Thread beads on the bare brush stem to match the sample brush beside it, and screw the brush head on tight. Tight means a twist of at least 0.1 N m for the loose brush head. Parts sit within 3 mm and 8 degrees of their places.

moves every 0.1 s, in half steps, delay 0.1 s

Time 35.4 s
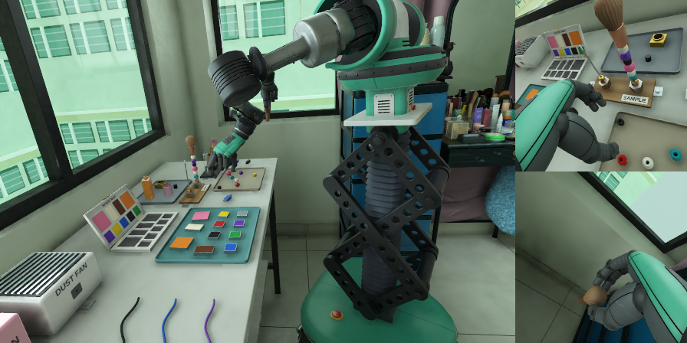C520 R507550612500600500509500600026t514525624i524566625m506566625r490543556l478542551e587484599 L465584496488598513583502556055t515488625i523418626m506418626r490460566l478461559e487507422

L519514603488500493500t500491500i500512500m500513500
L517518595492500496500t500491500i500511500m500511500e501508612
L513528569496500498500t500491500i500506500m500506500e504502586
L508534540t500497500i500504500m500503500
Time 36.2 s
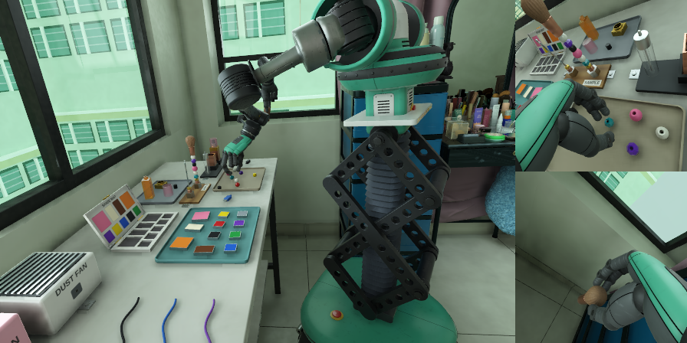C520 R507550612500600500509500600026t514525624i524566625m506566625r490543556l478542551e587484599 L470593519492600505583503556022t515472624i524436625m506436625r490460566l479461559e487513453

L500500500m500499500r500500501l500500501
L496508496
L492516492
L492520492
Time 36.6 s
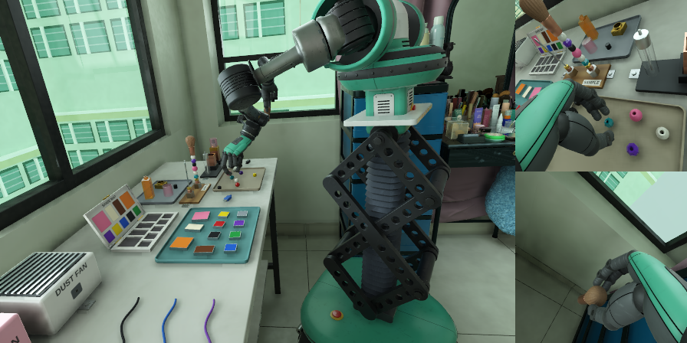C520 R507550612500600500509500600026t514525624i524566625m506566625r490543556l478542551e587484599 L470594518492600505583503556023t515472625i524434626m506435625r490460567l479461560e487513452

L494520494t500496500i500503500m500502501
L498516498t500494500i500506500m500504500
L500510498t500494500m500505500
L500504500t500494500i500506500m500506500
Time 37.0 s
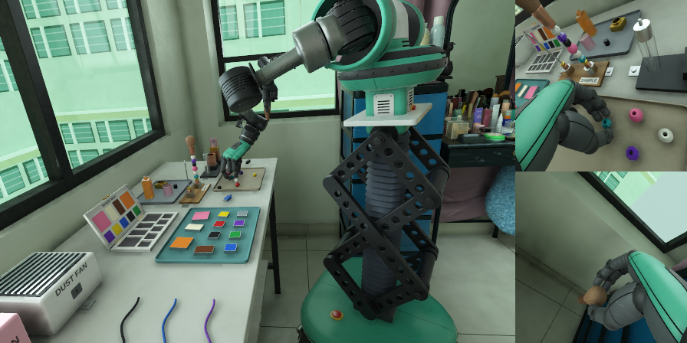C520 R507550612500600500509500600026t514525624i524566625m506566625r490543556l478542551e587484599 L469597517493600505583503556016t515468625i524438626m506437625r490460567l479461560e488515452

Lt500495500i500506500m500505500
Lt500499500i500506500m500505500
L500502500t500496498i500502499m500502499r500500499
L500502500t501491497i499503498m500503498r500500498l500500498
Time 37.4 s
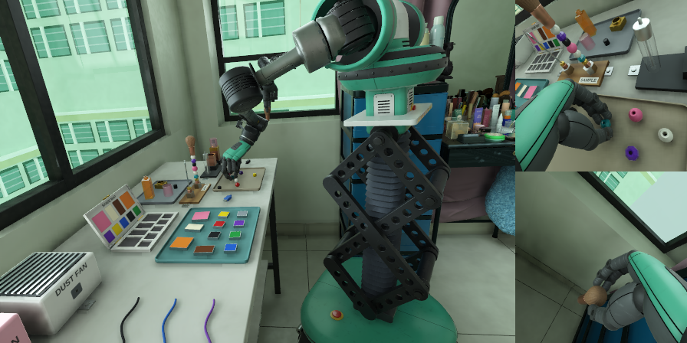C520 R507550612500600500509500600026t514525624i524566625m506566625r490543556l478542551e587484599 L468598517492600505583503556010t515467625i524443626m506442626r490460567l479461560e488515452

Lt501486495i499504497m500504497r500500497
L500496500t501488496r500500497l501500497
L498472496t501490497m500504498r500500497
L494444490t501492498i499504499r500500497l501499497
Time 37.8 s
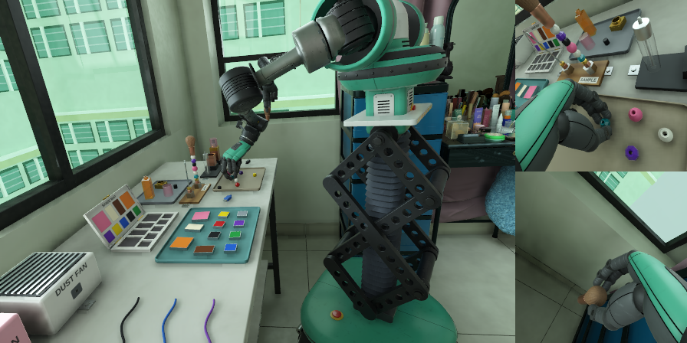C520 R507550612500600500509500600026t514525624i524566625m506566625r490543556l478542551e587484599 L469597517493600505583503556008t515464624i524442625m506441625r490460563l479461557e488515452

L489436471t501493498r500500497
L480442451t501493498m500503499r500500497l500500498
L468452426r500500497l500500498
L456454412t501494498r500499498
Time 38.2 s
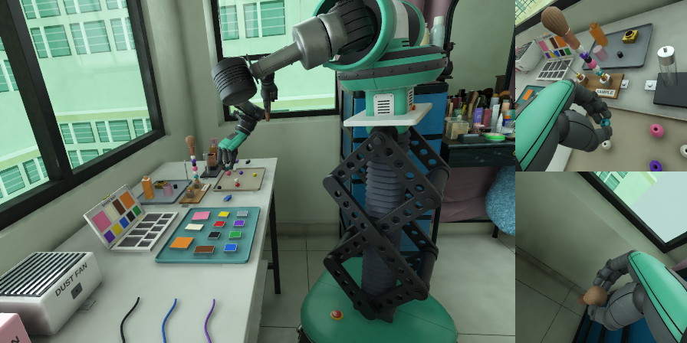C520 R507550612500600500509500600026t514525624i524566625m506566625r490543556l478542551e587484599 L465585510492600506583503556008t515465624i524442625m506441625r490460560l479460554e485509444

L450446409l500499499
L446434417i499503499r499498499
L439428427
L433428435
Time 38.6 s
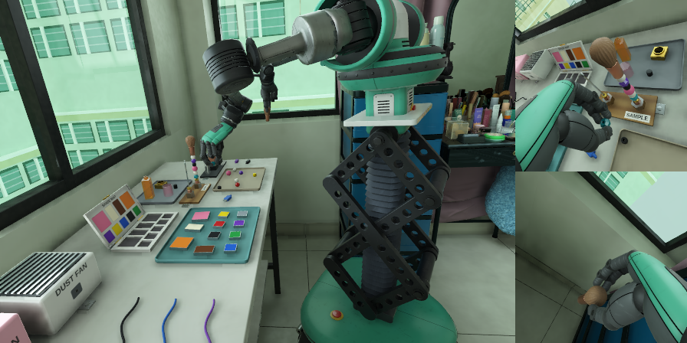C520 R507550612500600500509500600026t514525624i524566625m506566625r490543556l478542551e587484599 L455573492492600506583503556009t515465624i524442625m506441625r490458558l479459553e484500426

L427436444
L426448454t500494499r500500501
L439476469
Rt500512497i500497500 L457498480
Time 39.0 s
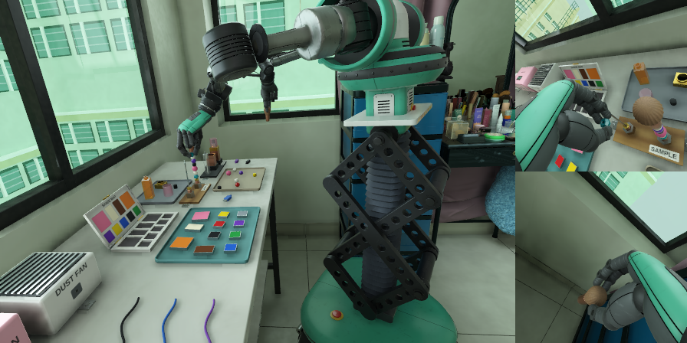C520 R507550612500600500509500600026t514525624i524566625m506566625r490543556l478542551e587484599 L440562482492600506583503556009t515465624i524442625m506441625r490458558l478459553e487493414

L478506491
hold
L500500500
hold
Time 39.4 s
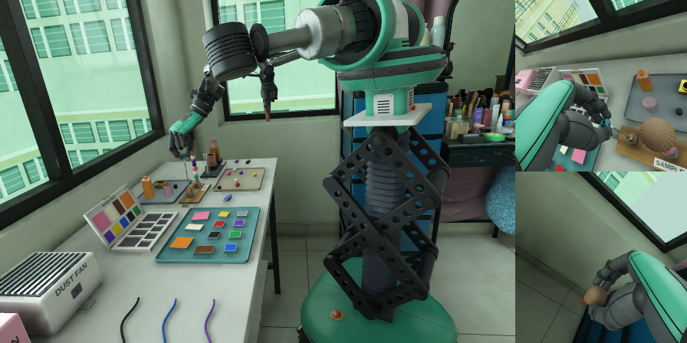C520 R507550612500600500509500600026t514525624i524567625m506567625r490543556l478542551e587484599 L436562480492600506583503556009t515465625i524442625m506441625r490458559l478459553e487493413

hold
hold
L502500500
Ri499495499 L502502500
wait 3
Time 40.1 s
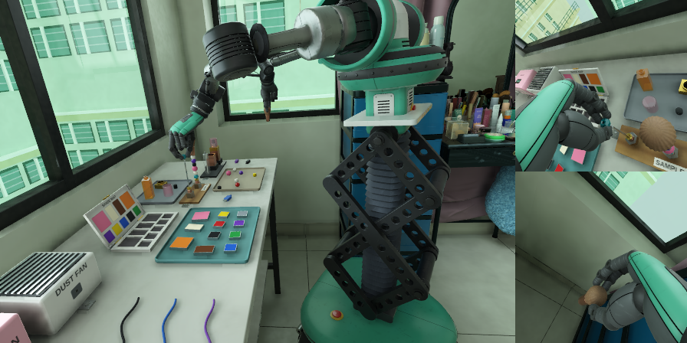C520 R507550612500600500509500600026t514525624i524566625m506567625r490543556l478542551e587484599 L436563480492600506583503556009t515465625i524442625m506441625r490458559l478459553e487493413

hold
L500500502
L500502502
L500504502
L500506500
L500508500
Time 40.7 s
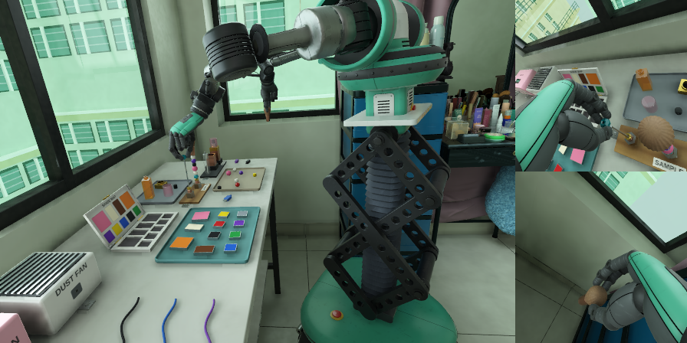C520 R507550612500600500509500600026t514525624i524566625m506567625r490543556l478542551e587484599 L436563481492600506583503556009t515465625i524442625m506441625r490458559l478459553e487493414

L500510500
L500512500
L500512500
L500512500
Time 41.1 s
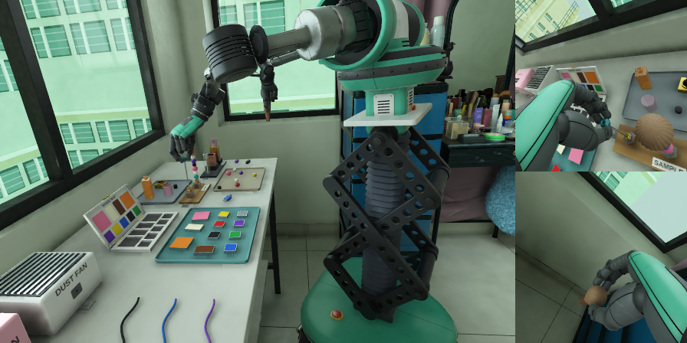C520 R507550612500600500509500600026t514525624i524566625m506567625r490543556l478542551e587484599 L436566481492600505583503556009t515465625i524442625m506441625r490458559l478459553e487494414

L500512500
Rt502511498 L502512500
L502508498
hold
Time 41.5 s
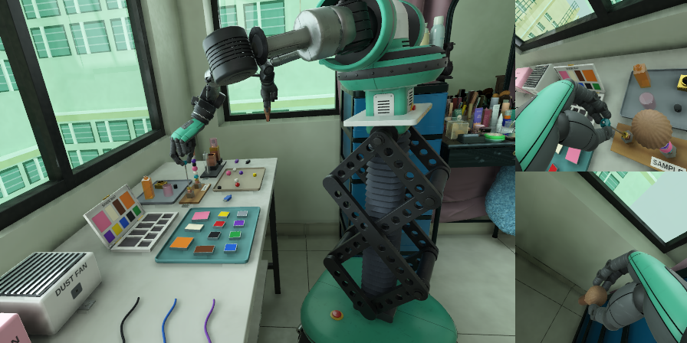C520 R507550612500600500509500600026t514525624i524566625m506567625r490543556l478542551e587484599 L436568481492600506583503556009t515465625i524442625m506441625r490458559l478459553e487495415

hold
L500500500
hold
L500508500502500502500
L502522498508500506500
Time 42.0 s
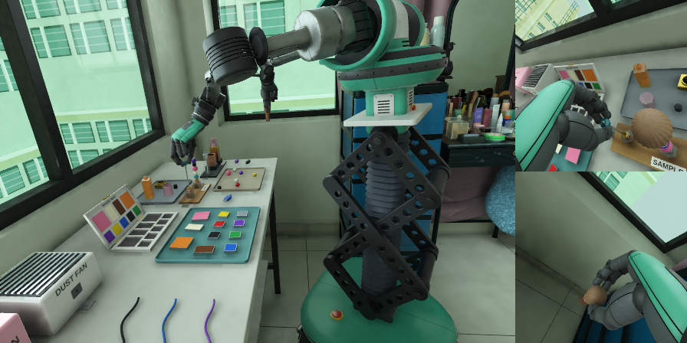C520 R507550612500600500509500600026t515525624i524567626m506567625r490543556l478542551e587484599 L436569481492600506583503556009t515465625i524442625m506441625r490458559l478459553e487495415

L502538496515500511500
L502548494521500513500
L504554496519500513500
L504554496514500509500
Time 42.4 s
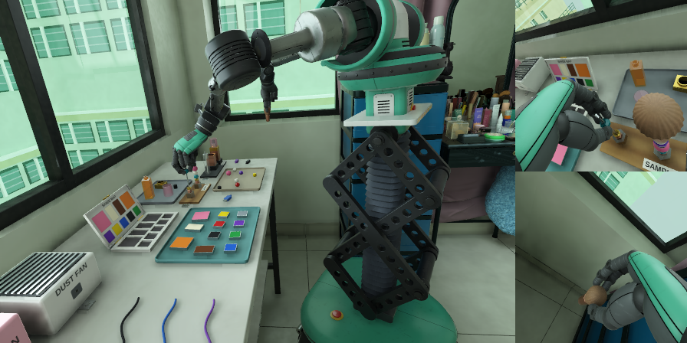C520 R507550612500600500509500600026t515525624i524567626m506567625r490543556l478542551e587484599 L436577480485597517582503557009t515465625i524442625m506441625r490458559l478459553e488497412

L502550498508500504500t501497499i500502499m500502499
L500542500t499500500i500501500m500500501
L500528500t500501500i500499500m500499500
L500512500t500501500i500498500m500498500
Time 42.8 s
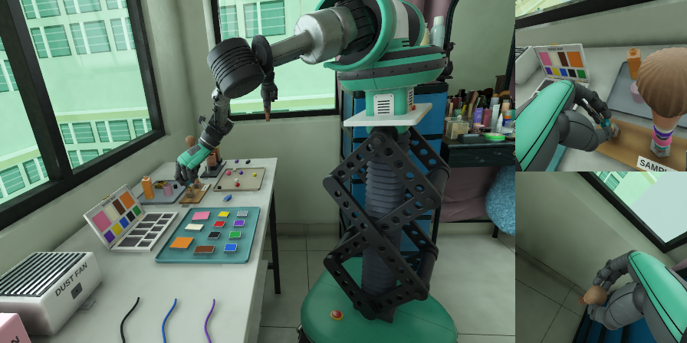C520 R507550612500600500509500600026t515525624i524567626m506567625r490543556l478542551e587484599 L436586480482596521582503557010t515466625i524441626m506441626r490458559l478459553e489501412

Lt500502500i500497500m500497500
Lt500503500i500497500m500497500
Lt500507500i500493500m500493500r500500502l500500502
Lm500495500r500502503
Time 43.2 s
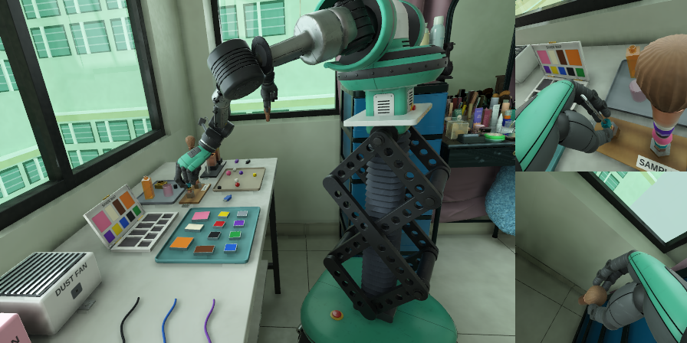C520 R507550612500600500509500600026t515525624i524567626m506567625r490543556l478542551e587484599 L436587480482596521582503557016t515469625i524438625m506437625r490458559l478459553e489502413

Lr500502504
Lt500501500i499499500r500502503l500500502
L502496498t500498500i499502500m500502500r500500502
L515480483r500500502
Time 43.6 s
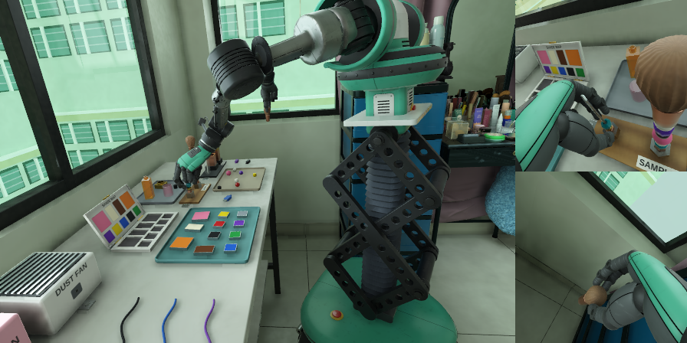C520 R507550612500600500509500600026t515525624i524567626m506567625r490543556l478542551e587484599 L436587480482596521582503557026t515474625i524433625m506433626r490460563l478459556e489502413

Rt500511497 L530460467r500500502l500500502
L546444462498508500500r500500502
L556438469496514498500
L558446497494516496500l501502502
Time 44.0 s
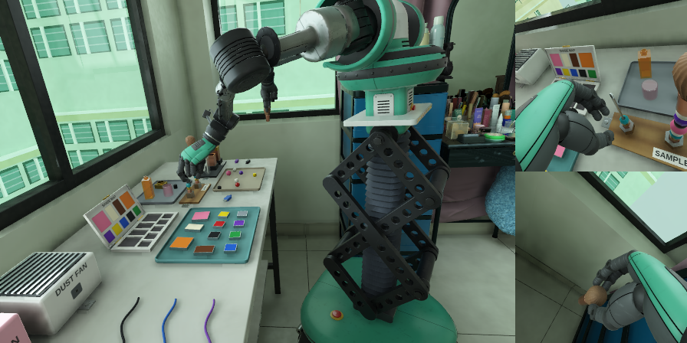C520 R507550612500600500509500600026t514525624i524567626m506567625r490543556l478542551e587484599 L443579474483596521584504554022t515472625i523435625m506435625r490460565l478459558e492498405

L557462529494516496500
L555478565494518496500l501501501e480502531
L550488588492520496500e465506556
L543494604492522498500e460516578
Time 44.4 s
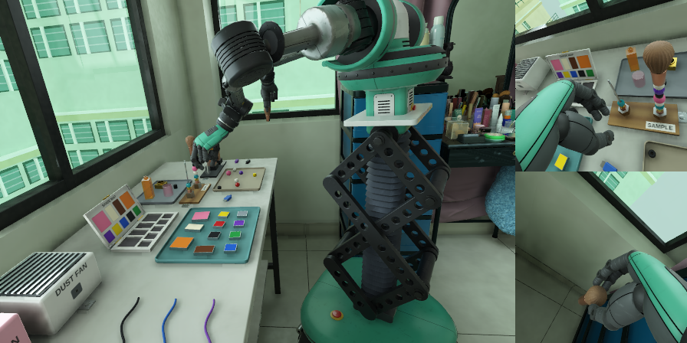C520 R507550612500600500509500600026t514525624i524567626m506567625r490543556l478542551e587484599 L455571481487597519590503543022t515472625i523435625m506435625r490460566l479461560e493495402

L535500610492522498500
L529504612492522498500
L525506611492522498500
L523510611492522498500
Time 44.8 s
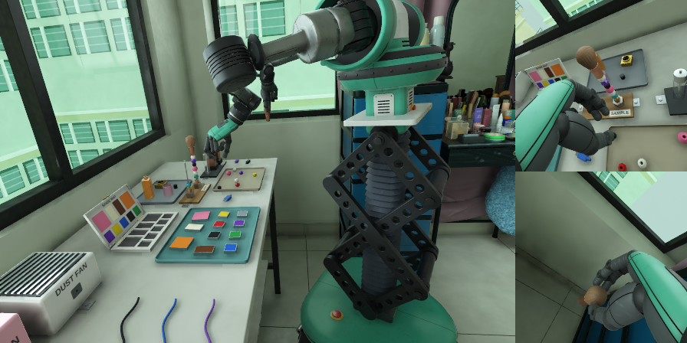C520 R507550612500600500509500600026t514525624i524567626m506567625r490543556l478542551e587484599 L462572503492599514596504529022t515472625i523435625m506435625r490460566l479461559e486499420

L525516611494522498500
L527524607494522498500
L529532602494522500500
Ri499494499m501495499 L528550587494516500500
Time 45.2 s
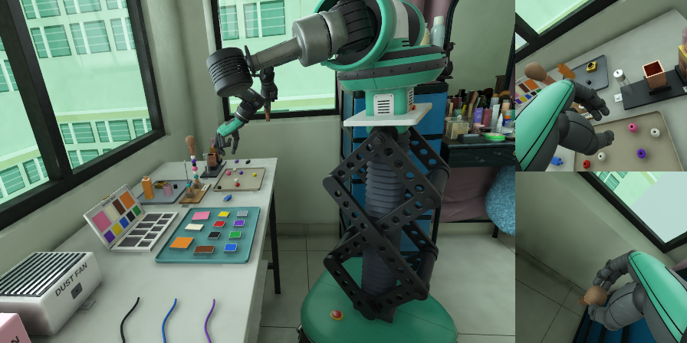C520 R507550612500600500509500600026t514525624i524567626m506567625r490543556l478542551e587484599 L467576526495599510599503513022t515472625i523435625m506435625r490460566l479461559e483503440

L523568567498508500500
L514574541500504500500
L507566518
L502540504
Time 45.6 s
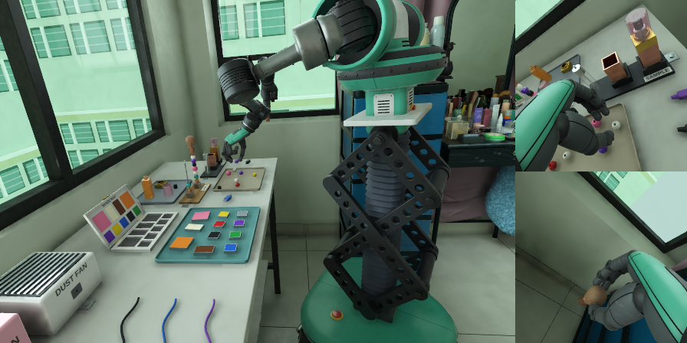C520 R507550612500600500509500600026t514525624i524566626m507567626r490543556l478542551e587484599 L471589538496600508600503507022t515472625i523435625m506435625r490460566l479461559e487510456

L500516500
hold
hold
L494508498
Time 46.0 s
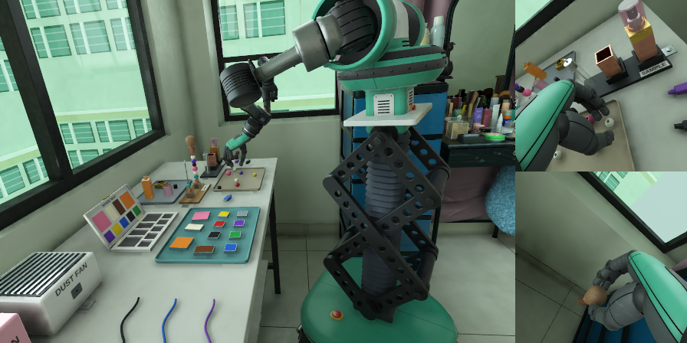C520 R507550612500600500509500600026t514525624i524566626m507567626r490543556l478542551e587484599 L471593538496600508600503507022t515472625i523435625m506435625r490460566l479461559e488512458

L490516498
Rt502511498i499494498 L490522500
L494520500t500496500i500503500m500503500
L496514500t500493500i500505500m500505500
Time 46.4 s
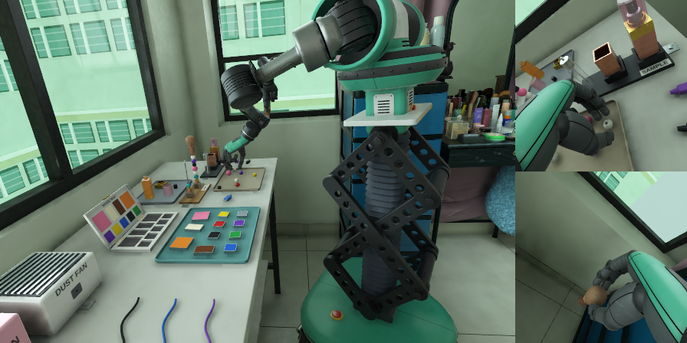C520 R507550612500600500509500600026t514525624i524566626m507567626r490543556l478542551e587484599 L470596538496600508600503507022t515472625i523435625m506435625r490460566l479461559e489513458

L498508500i500505500m500506500
L500504500t500494500i500505500m500506500
Lt500494500i500505500m500506500
L500502498t500498499i500502500m500501499
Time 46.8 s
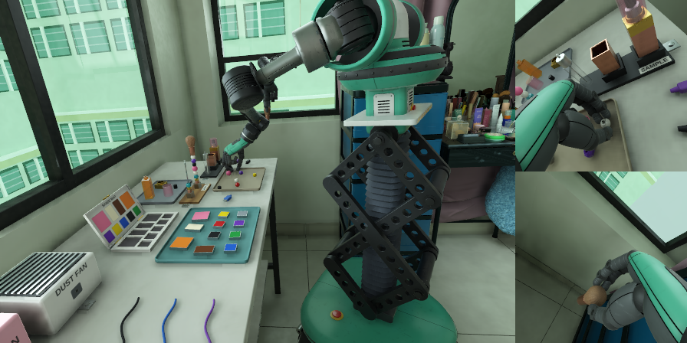C520 R507550612500600500509500600026t515525624i524566625m507567626r490543556l478542551e587484599 L469598538496600509600503507010t515466625i524440626m506441626r490460566l479461559e489514459

Lt500494498i500502499m500503498
Lt501489496i499504498m499505497r500499498l500500498
Lt501486495i499505497m499506497r500500497
L500498498t501488496i499505498l501500497
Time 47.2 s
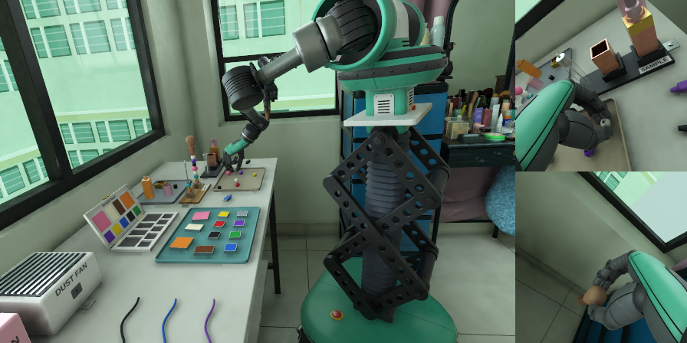C520 R507550612500600500509500600026t515525624i524566625m507567626r490543556l478542551e587484599 L469598538496600509600503507007t515464625i524442625m506442625r490460565l479461558e489514458

L498476496500496500500t500491497i499504499m500504499r500500497
L499450488500494500500t499493498i499504499r500500497l501499498
L494432466500488500500t499494498i499504499m500503499r500500497l500500498
L491432441500484500500r500500497l500500498
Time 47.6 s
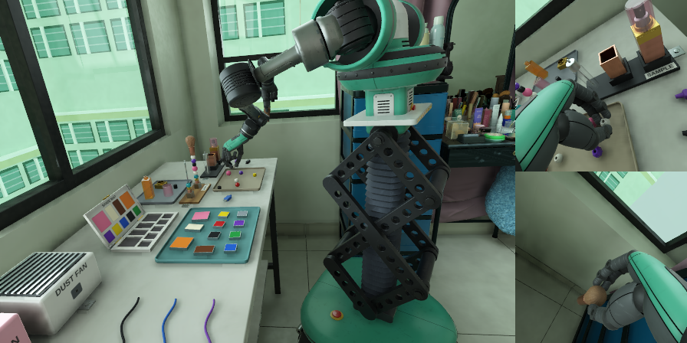C520 R507550612500600500509500600026t515525624i524566625m507567626r490543556l478542551e587484599 L469592536496600508599503510007t516463624i524441625m506442626r490460561l479460556e488512457

L486440419500480500500t499494498i499503499l500500498
L483452405500480500500t499494498r500499498l500499498
L479456399500480500500
L475454401500480498500i500503499r500498499
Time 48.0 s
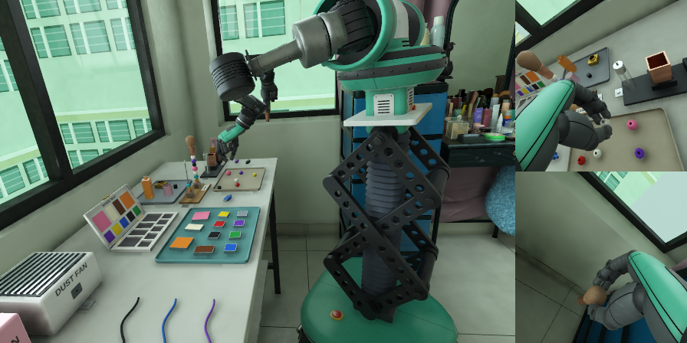C520 R507550612500600500509500600026t515525624i524566625m507567626r490543556l478542551e587484599 L466580520494599508597504523007t515464624i523441625m506442625r490460559l479460553e484506443

L473448405498478498500t499494498
L466444408498478500500
L460446412500478500500
L450446417500480500500
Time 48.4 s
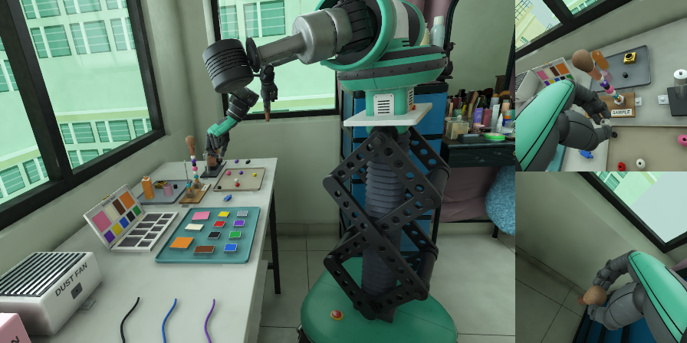C520 R507550612500600500509500600026t515525624i524566625m507567626r490543556l478542551e587484599 L460569501493600507593504537007t515464624i524442625m506442625r490458558l479460553e484500426

L438450425498480500500t499496499i499502500m501502499r499500501l500500501
L427454434498480500500
L423468446500480500500r500500502
L428484458500484500500l501500501
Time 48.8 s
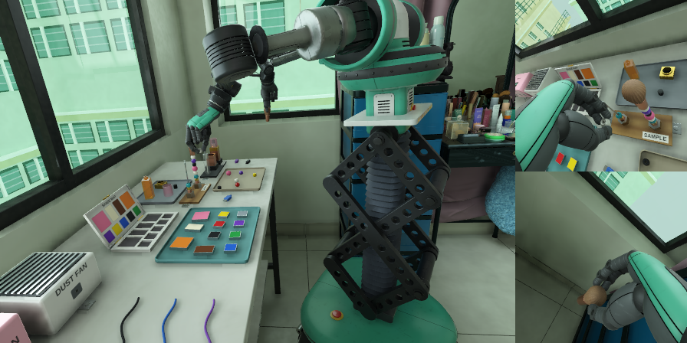C520 R507550612500600500509500600026t515525624i524566625m507567626r490543556l478542551e587484599 L446560486493600506586503550008t515464624i524441626m507441625r490458559l478460553e487494414

L447508471500490500500
L467524480500494500500
L484522491
hold
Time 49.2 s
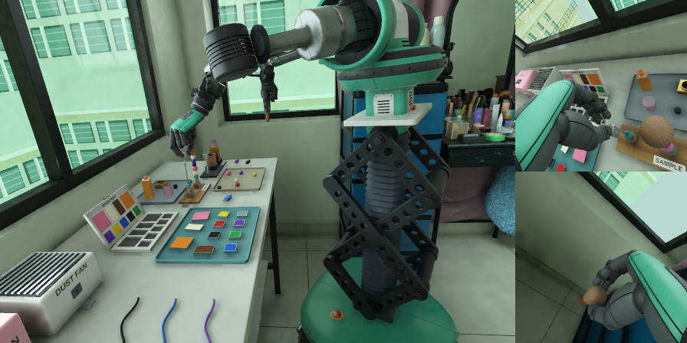C520 R507550612500600500509500600026t515525624i524566625m507567626r490543556l478542551e587484599 L437562480493600506583503556008t515464624i523441626m507442625r490458560l479460554e488494413

Rt503511498i499495499m499494498
L502500500
Li500502499
L502504500
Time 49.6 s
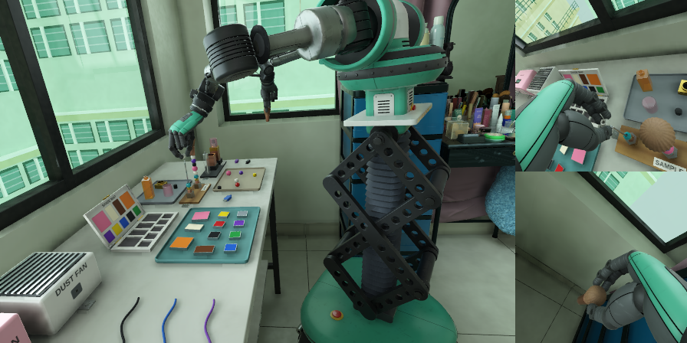C520 R507550612500600500509500600026t516525625i523567626m506566625r490543556l478542551e587484599 L436562480492600506583503556008t515464624i523441626m507442625r490458560l479460554e487494413

Rt500511497m500495498 L502506500
L500506500t500495499
L500506500
L500508500
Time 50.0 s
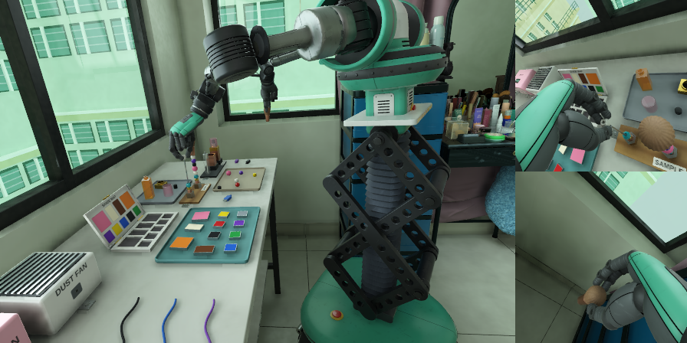C520 R507550612500600500509500600026t516525624i523567626m506566625r490543556l478542551e587484599 L436563480492600506583503556008t515464625i524442625m507441625r490458560l479460554e487494413

L502512500
Rt499511497 L500512500
L500512500
L500510500
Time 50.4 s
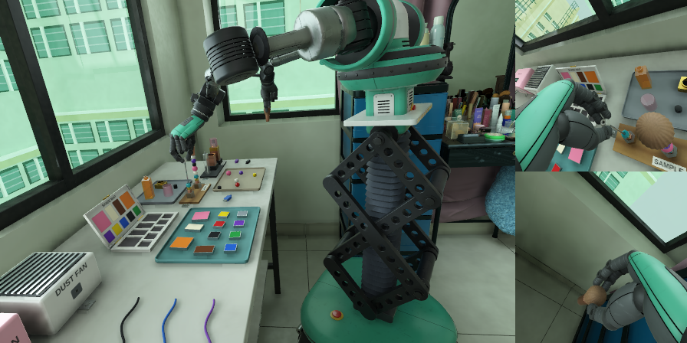C520 R507550612500600500509500600026t516525624i523567626m506566625r490543556l478542551e587484599 L436566480493600506583503556008t515464625i524442625m507441625r490458560l479460554e487495414

L500510500
L500510500
L500510500
hold
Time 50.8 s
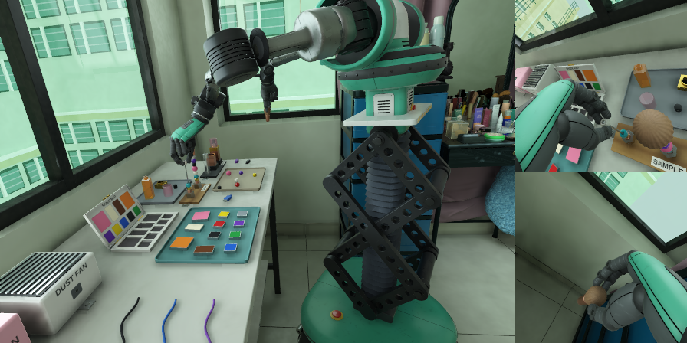C520 R507550612500600500509500600026t515525624i523566626m506566625r490543556l478542551e587484599 L436568480492600506583503556008t515464625i524442625m507441625r490458560l479460554e487496414

hold
hold
L502512498502500502500
L502524498504500504500
L502538498508500506500
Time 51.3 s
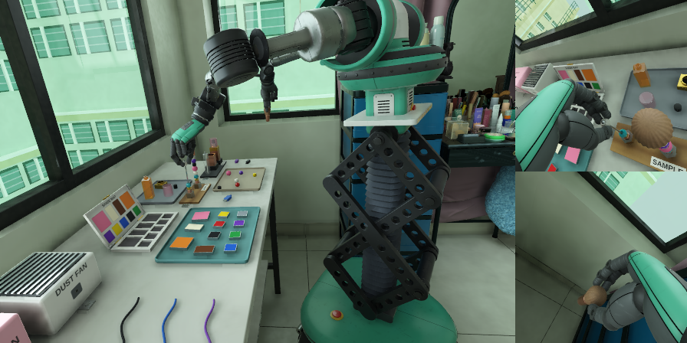C520 R507550612500600500509500600026t515525624i523566626m506566625r490543556l478542551e587484599 L436569480492599506583503556008t515464625i524442625m507441625r490458560l479460554e487496414

L500542498510500506500
L502548496510500506500e502508500
L502544498508500504500t500496499
L502536500t500499500i500501500m500501500
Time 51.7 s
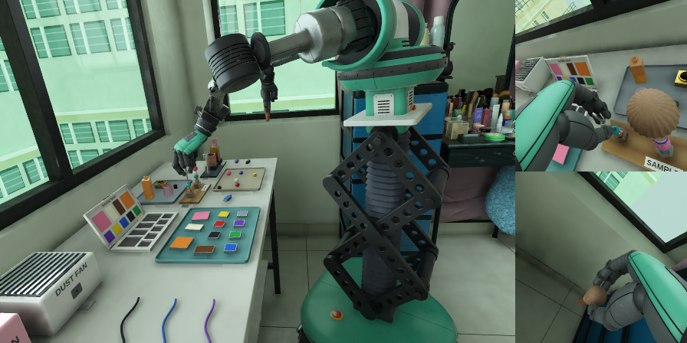C520 R507550612500600500509500600026t515525624i523566626m506566625r490543556l478542551e587484599 L436578480488599512583503556008t515464625i524442625m507441625r490458560l479460554e488499414

L502528500502500502500t500501500i500499500m500499500
L500514500t500501500i500498500m500498500
Rt499511498 Lt500502500i500498500m500498500
Lt500502500i500497500m500497500
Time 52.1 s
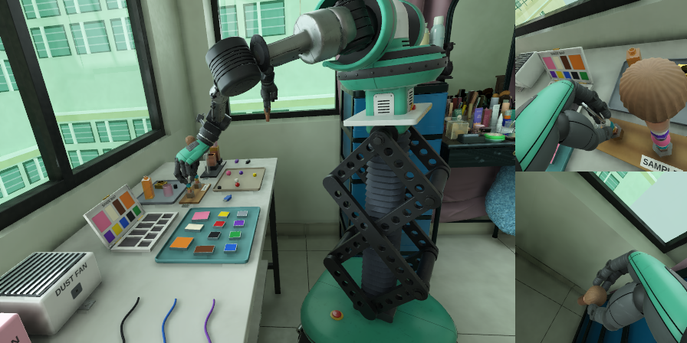C520 R507550612500600500509500600026t515525624i523566626m506566625r490543556l478542551e587484599 L436584480486598514582504556010t515466625i524440625m507440626r490458560l479460554e488500415

Lt500506500i500495500m500495500r500500501l500500501
Lt500507500i500494500m500494500r500500502l500501502
Ll500502503
Lr500500502
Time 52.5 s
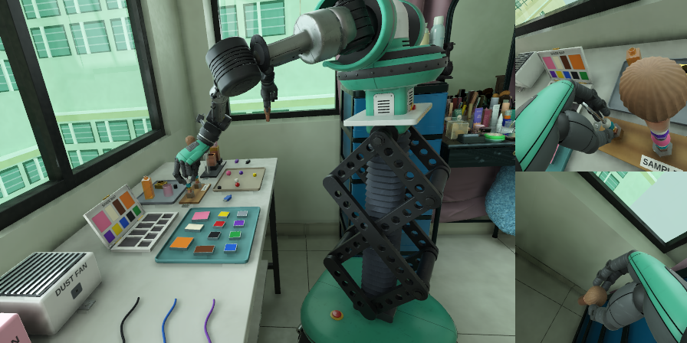C520 R507550612500600500509500600026t514525624i523566626m506566625r490543556l478542551e587484599 L437584480486598514582504556020t515471625i524435625m507435626r490458561l479460555e488500415

L502498498r500500502l500500502
L517484487500498500500l500500502
L533470476500494498500r499500502
L553470481498488498500
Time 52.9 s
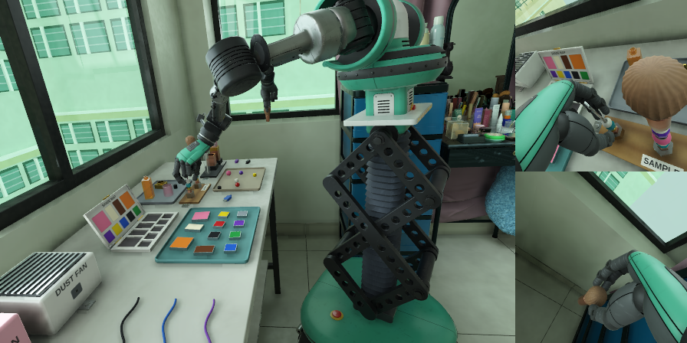C520 R507550612500600500509500600026t514525624i523566626m506566625r490543556l478542551e587484599 L438583480486598514582504557025t515473625i524433625m507433626r490458564l479461558e488500414

L568484499498482498500r500501501
L579504532496474498500r500501501
L579518558496470496500
Rt502511497 L570522581496468496500r500501501
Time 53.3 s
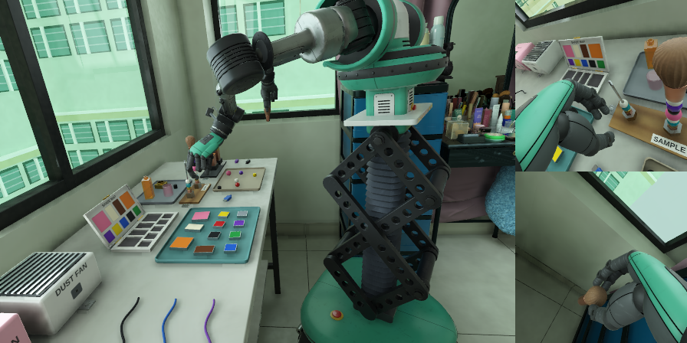C520 R507550612500600500509500600026t514525624i523566626m506566625r490543556l478542551e587484599 L450579479486598511575503566026t515474625i524433625m507433626r490459565l478461559e489500413

L556518595496468496500
L539514606496468496500
L527510609498468496500e495516638
L517510611498468496500
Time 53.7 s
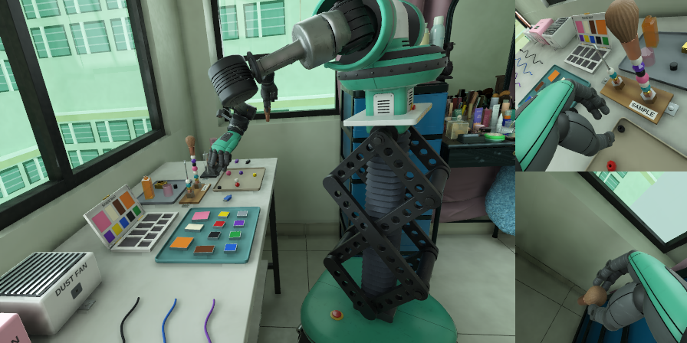C520 R507550612500600500509500600026t514525624i523566626m506566625r490543556l478542551e587484599 L462583497487599505558504581026t515474625i524433625m507433626r490460566l478461559e485509436

L507510612498468496500
L503518610498468496500
L499524600500470496500
L498532576500478498500
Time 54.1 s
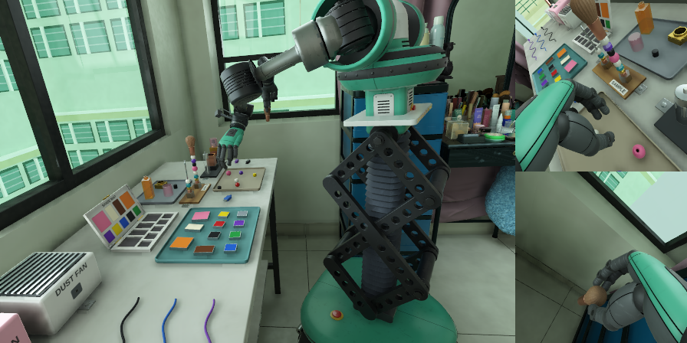C520 R507550612500600500509500600026t514525624i523566626m506566625r490543556l478542551e587484599 L464586519489599500538504592026t515474625i524433625m507433626r490460566l478461559e490512464

L500536548500488498500
L499524522
L498510506
L496500500502500502500
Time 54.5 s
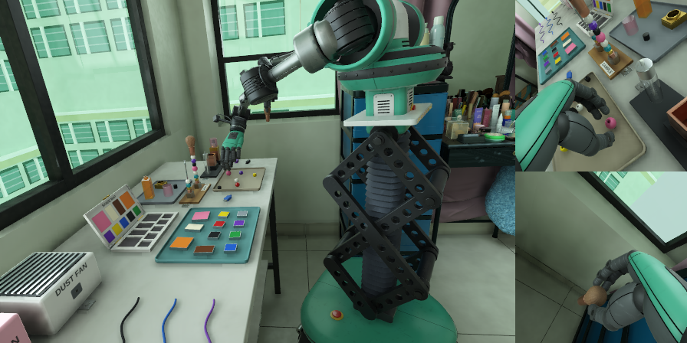C520 R507550612500600500509500600026t514525624i523566626m506566625r490543556l478542551e587484599 L465592531491600499527504596026t515474625i524433625m507433626r490460566l478461559e500515482

hold
L498500498
L498508494
L498518490
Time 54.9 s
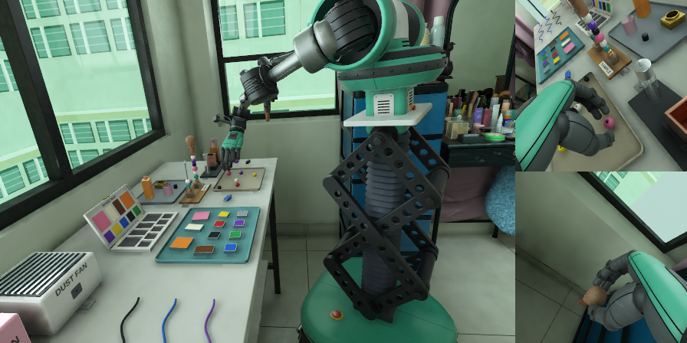C520 R507550612500600500509500600026t514525624i523566626m506566625r490543556l478542551e587484599 L464593531491600499527503596026t515474625i524433625m507433626r490460566l478461559e500515482

L498522490
L498520492t500495500i500503500m500504500
L500514496t500493500i500505500m500506500
L500508500i500505500m500506500
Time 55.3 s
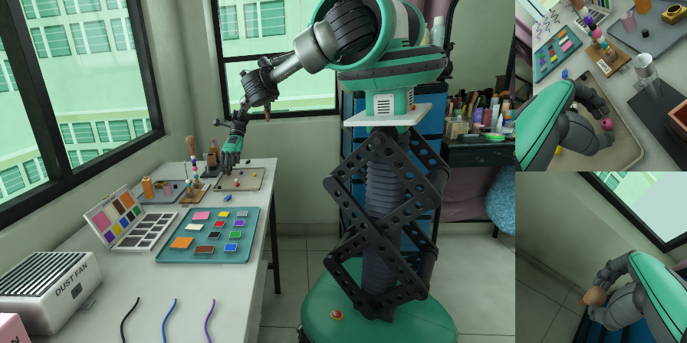C520 R507550612500600500509500600026t514525624i523566626m506566625r490543556l478542551e587484599 L464596529491600499527503596024t515473625i524434625m507434626r490460566l478461559e501517481

L500504500t500493500i500506500m500506500
Lt500499499i500506500m500501499
Lt500499499i500506500
Lt500494498i499501499m499503498
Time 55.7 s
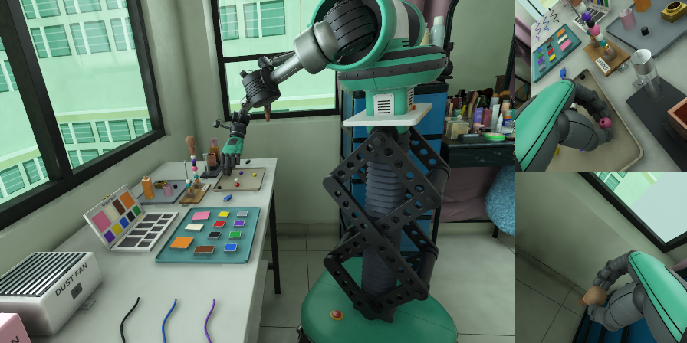C520 R507550612500600500509500600026t514525624i523566626m506566625r490543556l478542551e587484599 L464598529491600499527503596014t515468626i524440626m507439626r490460566l478461559e502517482

Lt501488498i499502499m499506499r500500499l501499499
Lr500500497l501499497
L500496498t501488497i499504499
L496480492500502500500i499505498m500506497r500500497
